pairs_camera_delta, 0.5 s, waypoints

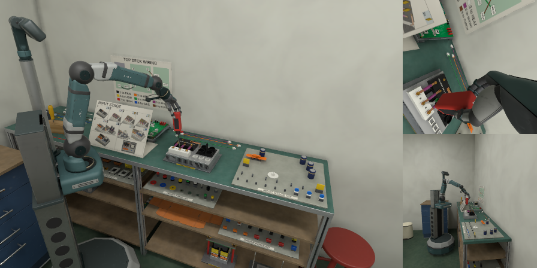R -141 -107 1472, 39 90 20, 27 -31 91, 37, tips 20 17 124, 23 68 126, 5 71 125. Base. Camera 867, 4 -89 -45

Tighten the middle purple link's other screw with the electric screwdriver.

position x=+13 y=-15 z=+3 rotation rx=+1.3 ry=+1.8 rz=+2.3 grip=-15 thumb thumb_x=+0 thumb_y=+41 thumb_z=-14 index index_x=-2 index_y=-22 index_z=-7 middle middle_x=+0 middle_y=-17 middle_z=-7 | base forward=+0 left=+0 turn_left=+0.0
